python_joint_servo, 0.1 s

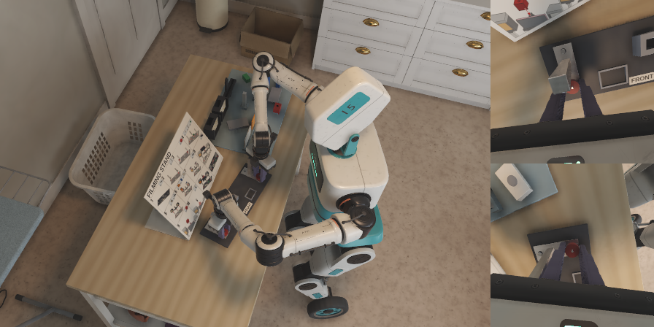R joints 102 46 -123 133 -101 66 -131, 310 -180 32, 0 0 -100, -61 79 0, 28. L joints 95 18 -114 87 -83 69 27, 479 68 32, 0 0 -100, -64 -77 0, 28. Torso joints 333. Base. Camera 507 923 1780, -7 -56 -83, -100 10 2
right.servo_j([1.782, 0.799, -2.155, 2.314, -1.755, 1.154, -2.287])
right.gripper.move(0.028)
left.servo_j([1.667, 0.309, -1.982, 1.517, -1.451, 1.196, 0.472])
left.gripper.move(0.028)
torso.move(0.333)
base.move(0.000, 0.000, 0.000)

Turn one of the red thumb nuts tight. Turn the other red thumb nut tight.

right.servo_j([1.762, 0.809, -2.136, 2.314, -1.765, 1.166, -1.826])
right.gripper.move(0.000)
left.servo_j([1.657, 0.312, -1.972, 1.516, -1.461, 1.204, 0.229])
left.gripper.move(0.000)
